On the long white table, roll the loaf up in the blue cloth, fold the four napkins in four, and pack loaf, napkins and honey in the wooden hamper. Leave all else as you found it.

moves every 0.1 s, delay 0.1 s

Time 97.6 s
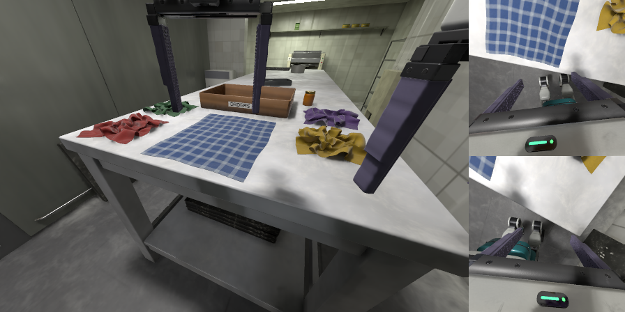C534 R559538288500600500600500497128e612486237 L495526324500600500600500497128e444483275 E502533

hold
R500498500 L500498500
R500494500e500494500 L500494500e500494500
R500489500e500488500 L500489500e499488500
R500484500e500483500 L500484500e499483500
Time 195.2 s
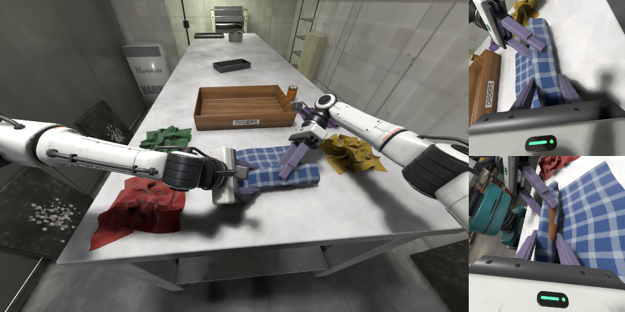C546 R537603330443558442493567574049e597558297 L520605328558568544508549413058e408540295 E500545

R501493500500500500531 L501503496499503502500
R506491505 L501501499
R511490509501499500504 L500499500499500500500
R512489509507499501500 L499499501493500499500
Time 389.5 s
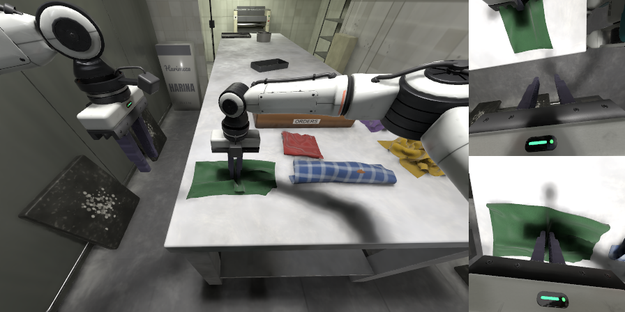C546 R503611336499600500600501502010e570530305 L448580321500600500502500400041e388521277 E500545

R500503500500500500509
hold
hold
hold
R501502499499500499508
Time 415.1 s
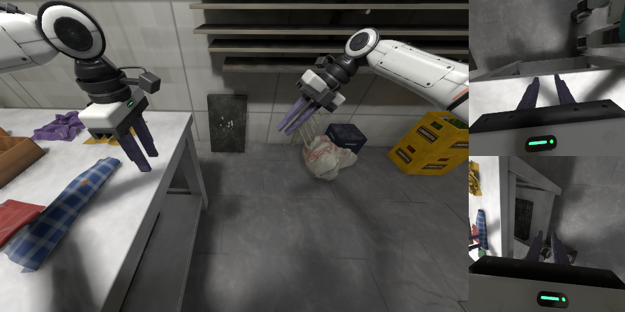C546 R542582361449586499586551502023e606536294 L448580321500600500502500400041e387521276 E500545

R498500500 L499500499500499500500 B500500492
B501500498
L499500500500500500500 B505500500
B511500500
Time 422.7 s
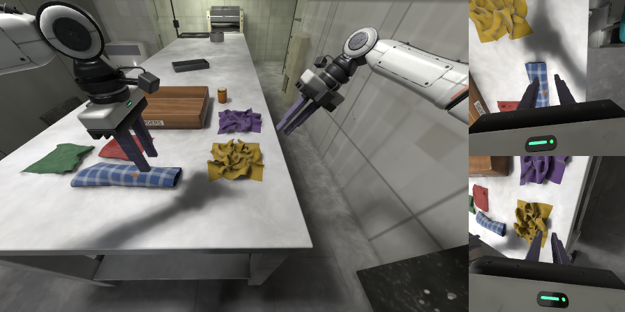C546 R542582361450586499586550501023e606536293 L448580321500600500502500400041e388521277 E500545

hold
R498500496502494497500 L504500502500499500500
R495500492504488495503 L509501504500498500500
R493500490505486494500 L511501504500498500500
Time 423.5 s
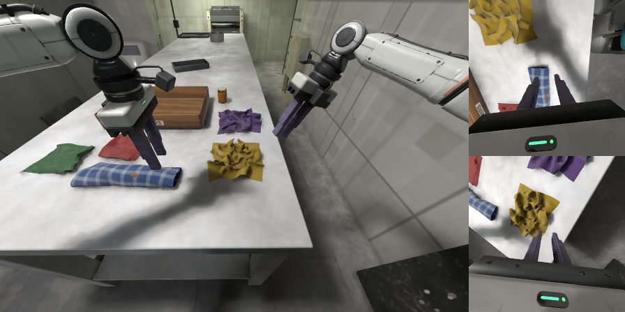C546 R538583355461592495587538530026e603534295 L454580324500600500507500400041e392521281 E500545

R494500491504486494500 L510501504500498500500
R494500491504487493500 L511501504500498500500
R494500491505487494503 L511501504500497500500
R494500491505486494500e496492501 L510501504
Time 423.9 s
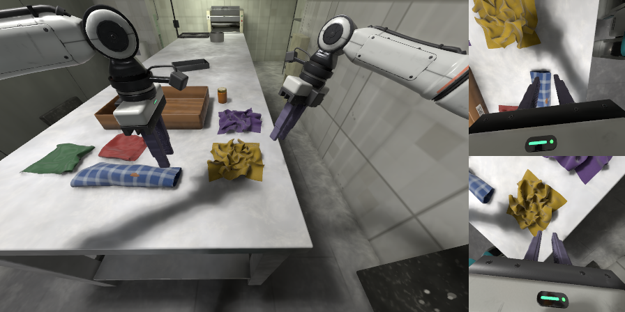C546 R536583351471596495582527551026e601532296 L458581325500600500510500401038e396520284 E500545

R494500491505486494500 L510501504501498499500
R493500492505486494500 L510501504501498499500
R494500492504486494504 L511501505500497500500
R494501492504486494500 L512502505500497500500
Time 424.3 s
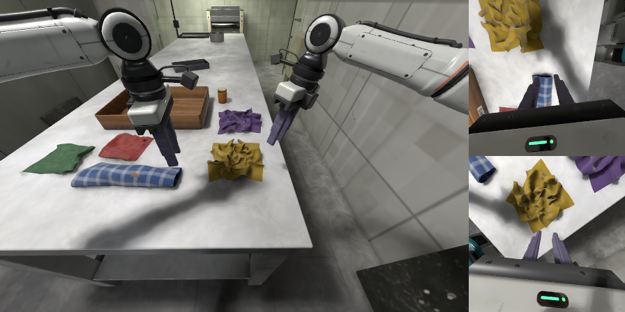C546 R533583347481598498571515569030e599530297 L463582327500600500514500401038e399520286 E500545

R493504492504486495500 L513505505500497500500
R491509492503485495500 L516510507500496500500
R490513492501485496500 L519514508500496500500e517501510
R489515492500485496500 L520516509500496500500
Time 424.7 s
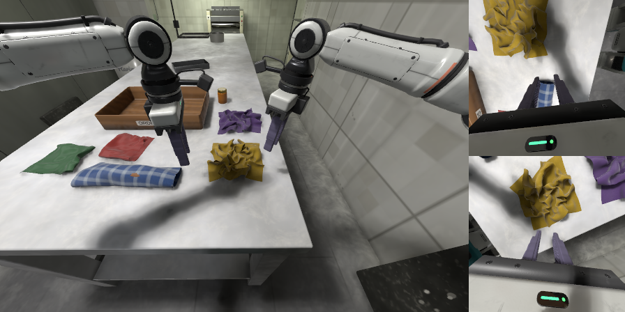C546 R530586344489599500554506584030e596529298 L469585330500600500519500402038e405521290 E500545

R490515492501485496503e491501504 L520516509500496500497
R489514491501484496500 L520516509501496500500
R489514492501485496505 L520515509501495500500
R490515492501485496500 L520515509500495499500
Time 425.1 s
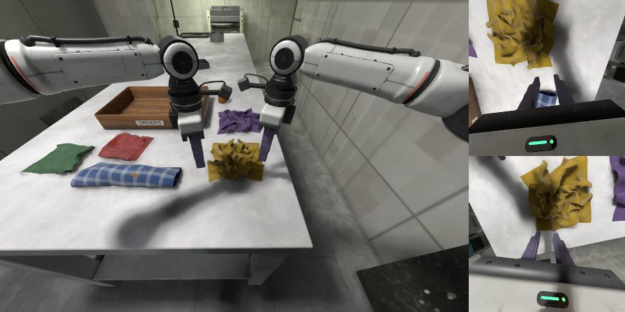C546 R525592340496600499533502594035e592530300 L478592334499600500526500403036e413522295 E500545

R491514493501486496500 L518515509500496499500
R494508496501491498500 L511509505
R498502499 L504503502
hold
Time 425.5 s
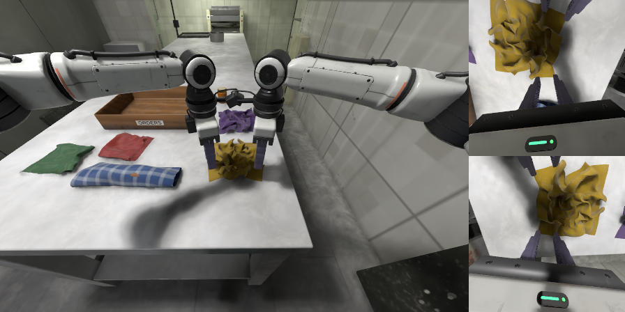C546 R522597338500600500517500599035e588532301 L484597337500600500530500405035e420525299 E500545

hold
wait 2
L500499499
L499499499
L499499500
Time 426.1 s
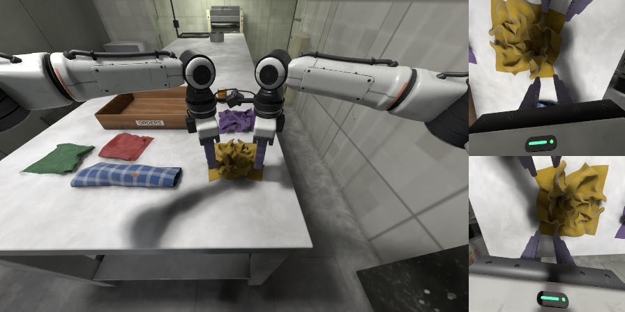C546 R522597338500600500517500598035e588532301 L484597337500600500530500405035e420525299 E500545

hold
hold
hold
R500506500 L501506500
R500511500500501500500 L501512501
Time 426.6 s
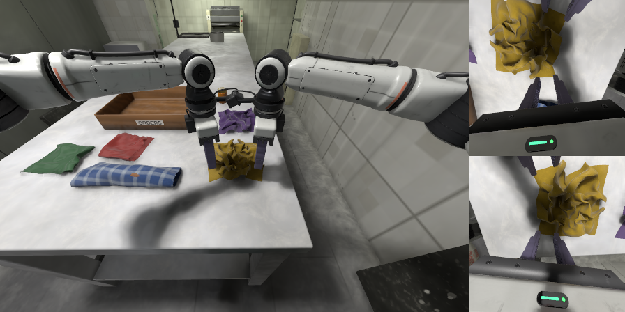C546 R522597338500600500517500598035e588532301 L484596337500600500530500405035e420525299 E500545

R501514500 L500514501
R501514501500501499500 L500514501
R501513501 L501514501501501500500e501503501
R500513500 L501514501
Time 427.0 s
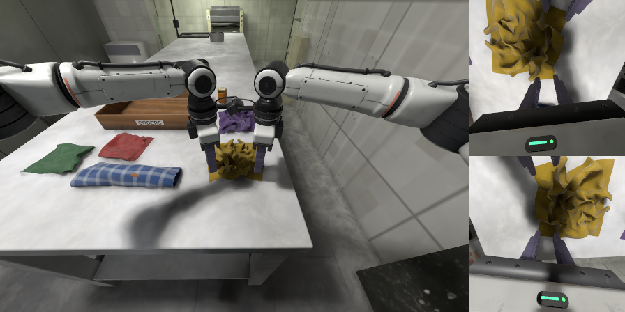C546 R522602338500600500519500598035e588534302 L484602337500600500530500405035e420528299 E500545

R501513500 L500513500
R501512500 L500513500
R500512500 L500512500
R500512500 L500511500
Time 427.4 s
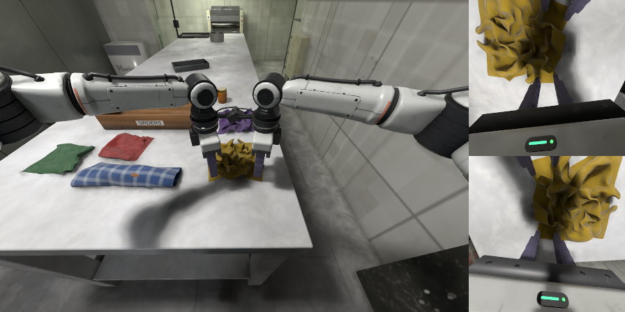C546 R522608338501600500519500598035e588537302 L485608338500600500529500404035e420530300 E500545

R500507500 L500507500
hold
hold
R500500500 L500500500
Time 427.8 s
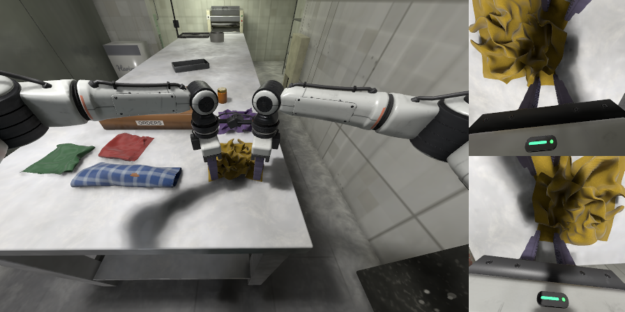C546 R522611338501600500519500598035e588539302 L485611338500600501529500404035e420532300 E500545

R500502501 L500502500
R500504500 L500503500
R500504500 L500504500
R500505500
hold
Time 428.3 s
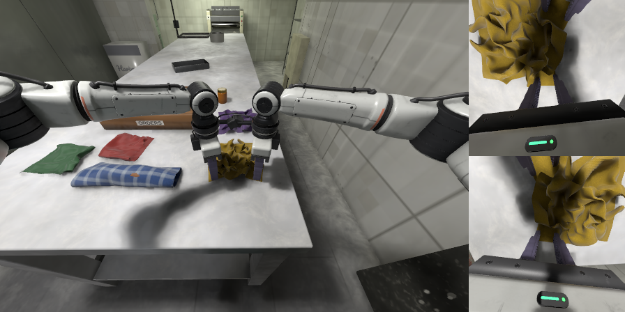C545 R522612338501600500519499598035e588539302 L485612338500600501529501404035e420532300 E500545

hold
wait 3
R500505500500501500493 L500503500500500501494
hold
R500504500500500500492 L499503501
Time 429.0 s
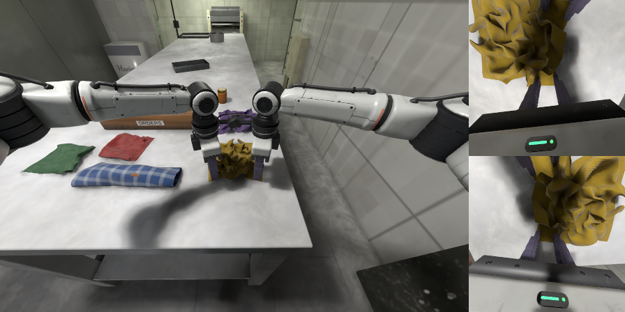C545 R522611338500600500520500598035e588540302 L485612338500600501529501404034e421532301 E500545

hold
hold
R500505501 L500504501500500500500
R500505501500500500497 L499504501500500500495
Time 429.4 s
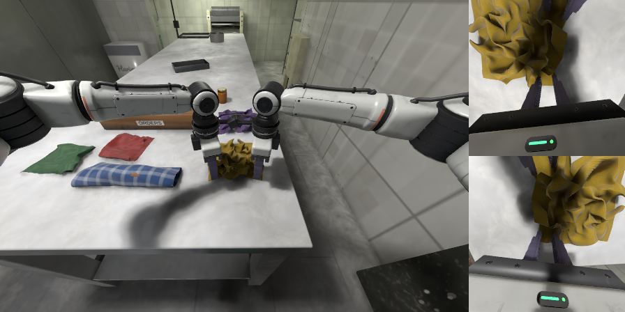C545 R522611338500600500519500598028e588540302 L485612338500600500529501404029e421532301 E500545

R500505501500500500497 L499503501
R501505501500500500493 L499503501500500500495
L499504502
R501504501
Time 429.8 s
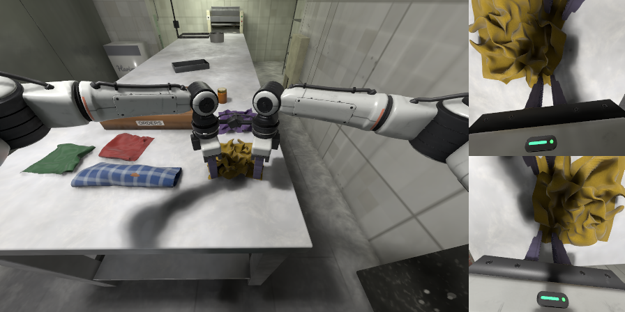C545 R522611338500600500519500598025e588540302 L485612338500600501529500404019e420532301 E500545

R501504501500500499504
R501505501
L499505501
R501505501499500500496 L499505501500500501495
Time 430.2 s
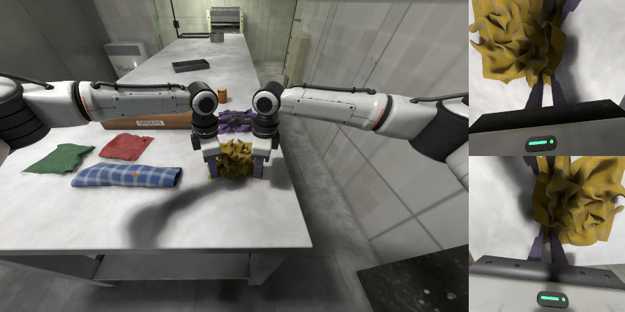C545 R522611339500600500519500598018e588540303 L485612338500600500529500404019e420533301 E500545

L499505502
R501505502
hold
hold
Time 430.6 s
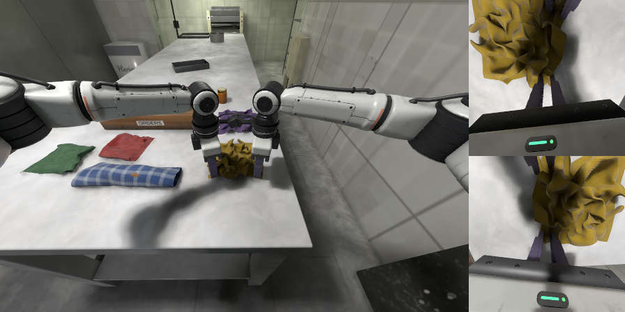C545 R522612339500600500519500598014e588540303 L485612339500600501529501404014e421533301 E500545

hold
R501505501500500500495 L499504501499500500495
R501506501
R501506501500500499497 L499505501500500500497
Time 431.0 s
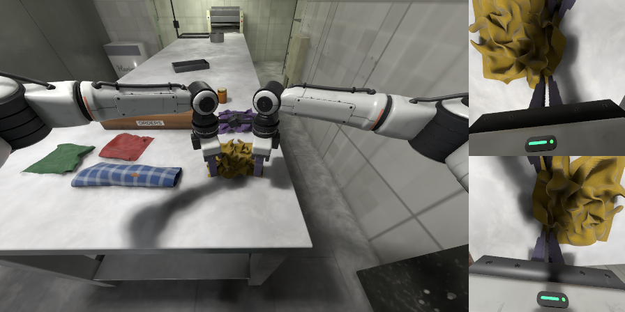C545 R522611339500600500519500598008e588540303 L485612339500600500529500404009e421533301 E500545

R501505501
L499505501
R501506501
L499505502
hold
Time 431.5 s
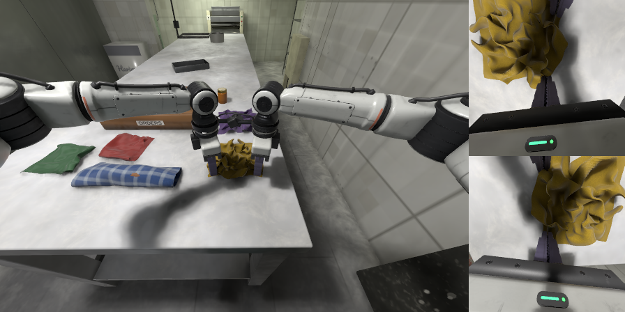C545 R522612339500600500519500598002e588540303 L485612339500600501529500404003e421533301 E500545

hold
hold
hold
hold
hold
hold
L499506501
L499505501
hold
hold
hold
hold
hold
hold
hold
hold
L499506501
hold
L499505501
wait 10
L499506501
hold
L499505501
hold
hold
hold
hold
hold
hold
hold
hold
L499506501
hold
L499505501
hold
hold
hold
hold
hold
hold
hold
R502494500 L497494499500503501500
R504483499499501500500 L495483497499506501500
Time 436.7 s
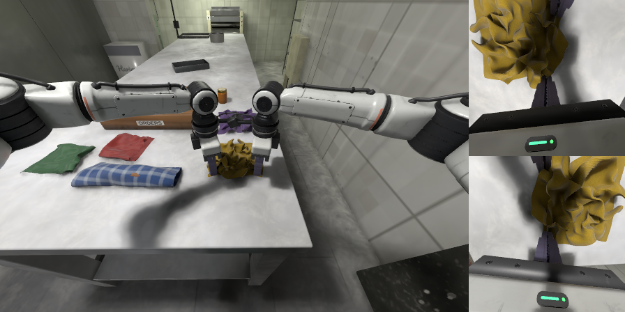C545 R523611339500600500519500598002e588540303 L484611339500600500529500404003e421533301 E500545

R504475496500500500500 L495476495500506500500
R505474494501498500500 L495474493501505500500
R506475493501497500500 L494475493501504501500
R507476493501497500500 L493476494501504501500
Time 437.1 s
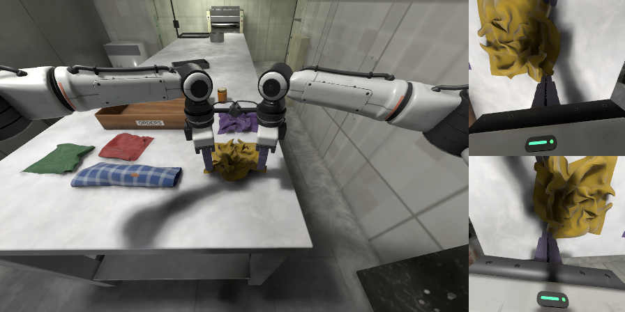C546 R525601337500600501518499598002e590536301 L482601336500600501520501402003e418529299 E500545

R507477493501497500500 L493476493501504500500
R507476492501496500500 L493476491501503500500e492485493
R507476492501496499500e508485494 L493476492501503501500
R507476492501497499500 L493476492501504501500
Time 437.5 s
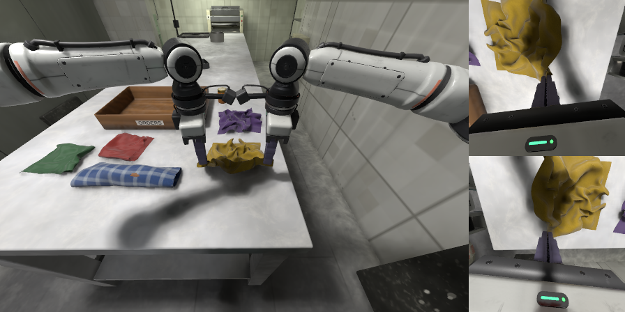C546 R528590334500600503512497599002e595531299 L479590333499600503515503401003e414523296 E500545

R507477492501497499500 L493476492501504500500
R506477491501496500500 L493477492501503500500
R505477489502497500500 L495478489502503500500
R504478488502498500500 L497478487502503501500
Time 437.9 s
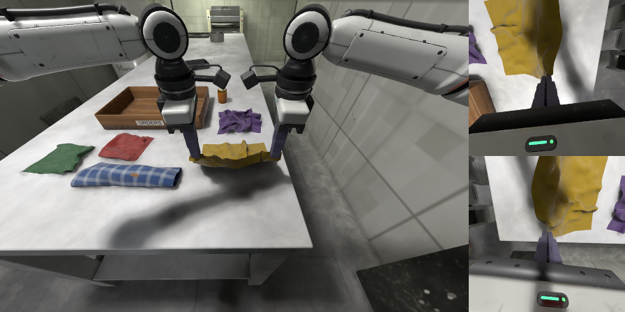C546 R531580330500600505507495600002e598525296 L476580329499600506510506401003e410518292 E500545

R503478486501497500500 L497478487502502501500
R503478486501497500500 L497478486501502500500
R503478487502498499500 L497478486501503500500e495487491
R503478487502498499500 L497478486502503500500
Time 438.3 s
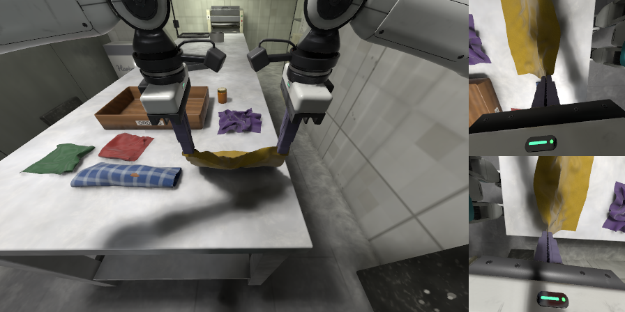C546 R532570324500600508503492600002e601521294 L475570323499600509506509401003e407514289 E500545

R503478486501497500500e504486492 L497478487502502500500
R503478486502497500500e505481489 L497479486501502500500
R503479485e505479487 L497479485501502501500
R502480484501499500500e504483489 L498480484501501500500
